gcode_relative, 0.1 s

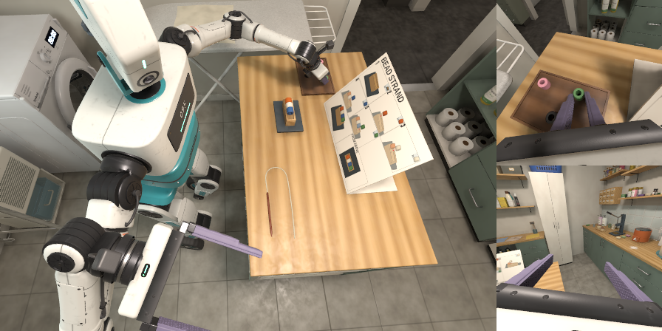R 372 -407 431, 95 -12 -29, -18 -96 -19, 128. L 591 494 31, 45 38 -81, 64 -77 0, 27. Base. Camera 381 -396 891, -6 43 -90, 99 15 1

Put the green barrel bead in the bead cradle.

T2 G91 G1 X-0.2 Y0.2 Z1.5 A-0.3 B0.0 C0.0 S22.9
